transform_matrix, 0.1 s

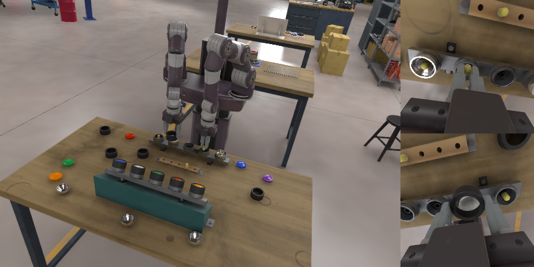R 312 -83 971, 0 0 -100, 0 -100 0, 59. L 303 95 948, 1 0 -100, 1 -100 0, 12. Base. Camera 1452 397 1752, -82 -24 -53, -33 94 10
right matrix: 1.000 -0.001 0.001 0.312 -0.001 -1.000 0.002 -0.083 0.001 -0.002 -1.000 0.971; gripper: 0.059
left matrix: 1.000 0.008 0.006 0.303 0.008 -1.000 -0.005 0.095 0.006 0.005 -1.000 0.948; gripper: 0.012
base: 0.000 0.000 0.000

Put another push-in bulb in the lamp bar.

right matrix: 1.000 -0.001 0.002 0.290 -0.001 -1.000 0.001 -0.083 0.002 -0.001 -1.000 0.967; gripper: 0.049
left matrix: 1.000 -0.001 0.009 0.290 -0.001 -1.000 0.003 0.093 0.009 -0.003 -1.000 0.941; gripper: 0.000
